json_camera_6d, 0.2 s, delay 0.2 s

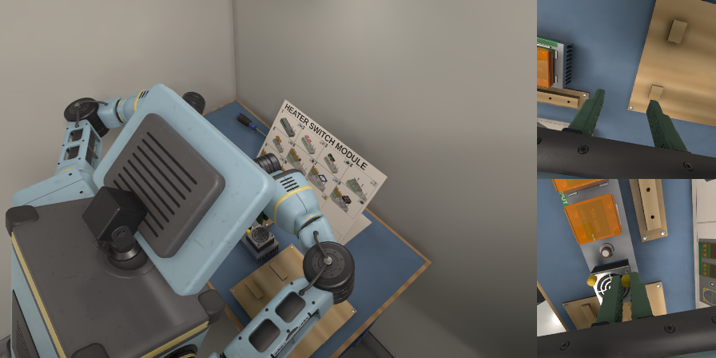R -18 113 1033, -3 65 76, 79 -45 42, 11. L -223 -64 1150, -3 64 76, -62 -61 49, 55. Base. Camera 973, 4 -64 -76
{"right": {"position": [-0.018, 0.113, 1.033], "rotation": [-0.616, -0.611, 0.498, 0.787, -0.454, 0.417], "gripper": 0.011}, "left": {"position": [-0.223, -0.064, 1.150], "rotation": [-0.781, 0.463, -0.420, -0.624, -0.608, 0.490], "gripper": 0.055}, "base": [0.000, 0.000, 0.000]}

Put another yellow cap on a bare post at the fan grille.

{"right": {"position": [-0.018, 0.117, 1.038], "rotation": [-0.616, -0.611, 0.498, 0.788, -0.454, 0.417], "gripper": 0.000}, "left": {"position": [-0.223, -0.063, 1.151], "rotation": [-0.781, 0.463, -0.420, -0.624, -0.608, 0.490], "gripper": 0.055}, "base": [0.000, 0.000, 0.000]}
